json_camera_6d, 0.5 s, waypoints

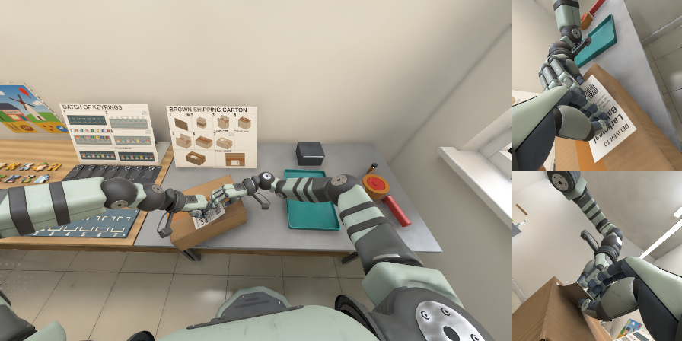R -135 125 596, -75 63 18, -49 -36 -79, 19, tips 13 21 104, 17 53 106, 4 52 105, -11 53 102. L -187 158 596, -3 66 75, -86 37 -37, 0, tips 12 -36 103, 18 -44 104, 4 -45 104, -11 -47 102. Base. Head -8 50. Camera 674, 0 -65 -76
{"right": {"position": [-0.135, 0.125, 0.596], "rotation": [0.440, 0.685, -0.581, -0.490, -0.359, -0.794], "gripper": 0.019, "thumb": [0.013, 0.021, 0.104], "index": [0.017, 0.053, 0.106], "middle": [0.004, 0.052, 0.105], "ring": [-0.011, 0.053, 0.102]}, "left": {"position": [-0.187, 0.158, 0.596], "rotation": [0.517, 0.651, -0.555, -0.855, 0.368, -0.366], "gripper": 0.000, "thumb": [0.012, -0.036, 0.103], "index": [0.018, -0.044, 0.104], "middle": [0.004, -0.045, 0.104], "ring": [-0.011, -0.047, 0.102]}, "base": [0.000, 0.000, 0.000], "head": [-0.141, 0.867]}

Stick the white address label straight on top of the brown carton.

{"right": {"position": [-0.129, 0.121, 0.597], "rotation": [0.440, 0.684, -0.582, -0.491, -0.360, -0.794], "gripper": 0.017, "thumb": [0.012, 0.023, 0.104], "index": [0.017, 0.052, 0.106], "middle": [0.004, 0.052, 0.105], "ring": [-0.011, 0.052, 0.102]}, "left": {"position": [-0.189, 0.163, 0.599], "rotation": [0.516, 0.649, -0.558, -0.855, 0.362, -0.371], "gripper": 0.011, "thumb": [0.013, -0.027, 0.106], "index": [0.018, -0.051, 0.107], "middle": [0.004, -0.049, 0.106], "ring": [-0.011, -0.048, 0.102]}, "base": [0.000, 0.000, 0.000], "head": [-0.141, 0.867]}
